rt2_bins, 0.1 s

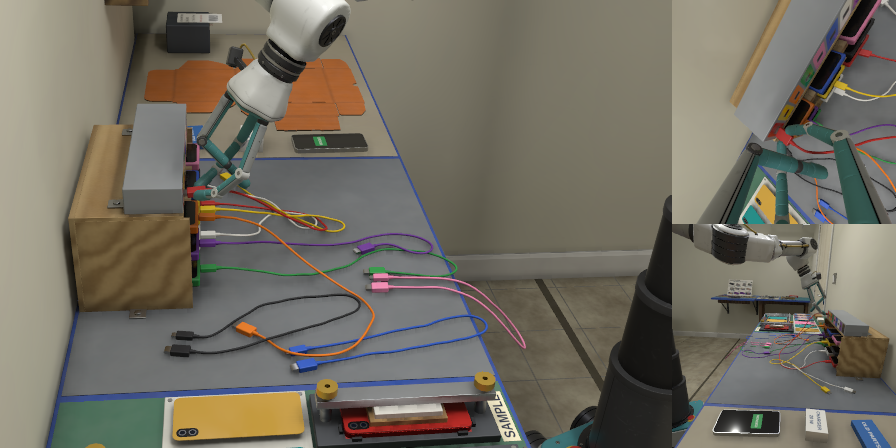R 774 -247 1034, 47 -20 -86, -80 31 -52, 39, tips 0 53 155, 12 2 198, -12 2 197. Base. Camera 1139 751 1596, -44 -74 -50, -87 48 5

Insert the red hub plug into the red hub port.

0 128 128 128 128 128 128 198 128 128 128 128 128 128 128 128 128 128 128 128
